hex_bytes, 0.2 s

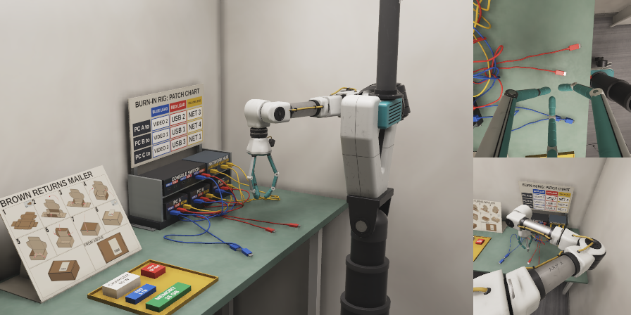R 76 648 2018, 1 100 -5, 42 -5 -90, 19, tips 0 -11 199, 19 11 200, -13 8 199. Base. Camera 781, 0 25 97, 100 0 0

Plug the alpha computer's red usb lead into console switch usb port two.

82C8D697180C82B4BAE40800800800800800800800800800800800800
